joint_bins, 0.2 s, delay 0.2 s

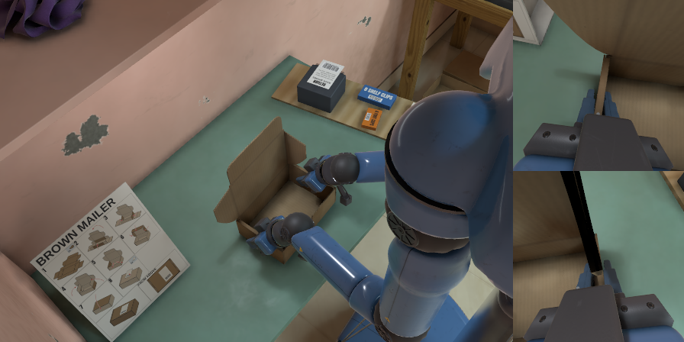R joints -30 -6 86 -30 -53 44, 477 -86 47, 61 -10 -78, -4 -99 10, 21. L joints -17 -9 86 -20 -44 24, 482 144 30, 60 6 -80, -3 -99 -10, 18. Torso joints 814. Base. Camera 23 555 1195, 41 -41 -81, -80 -60 -10

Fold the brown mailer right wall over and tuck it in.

128 128 130 130 126 126 29 128 128 128 128 128 128 42 128 128 128 128
